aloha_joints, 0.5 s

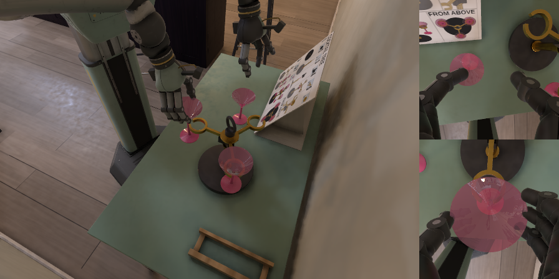R joints 115 26 -106 124 -67 -2 -111, 477 -41 265, 27 15 -95, 47 -88 0, 81, tips 0 -51 145, 23 45 147, 0 47 146, -23 38 147. L joints 125 44 -115 123 -72 4 -90, 518 202 303, 30 -2 -95, 21 -97 9, 50, tips 0 35 145, 23 -99 132, 0 -33 146, -23 -102 129. Torso joints 767. Base. Camera 869 -332 761, -42 42 -80, 69 72 1
[2.184, 0.773, -2.003, 2.146, -1.254, 0.070, -1.579, 0.40, 0.000, 0.035, 0.145, 0.023, -0.099, 0.132, 0.000, -0.033, 0.146, -0.023, -0.102, 0.129, 2.000, 0.456, -1.850, 2.158, -1.171, -0.027, -1.935, 0.64, 0.000, -0.051, 0.145, 0.023, 0.045, 0.147, 0.000, 0.047, 0.146, -0.023, 0.038, 0.147, 0.767, 0.000, 0.000, 0.000]

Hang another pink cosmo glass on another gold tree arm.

[2.183, 0.775, -2.003, 2.147, -1.253, 0.069, -1.579, 0.39, 0.000, 0.035, 0.145, 0.023, -0.103, 0.128, 0.000, -0.033, 0.146, -0.023, -0.102, 0.129, 1.959, 0.399, -1.888, 2.036, -1.129, -0.045, -2.005, 0.53, 0.000, -0.041, 0.145, 0.023, 0.038, 0.147, 0.000, 0.037, 0.146, -0.023, 0.038, 0.146, 0.767, 0.000, 0.000, 0.000]
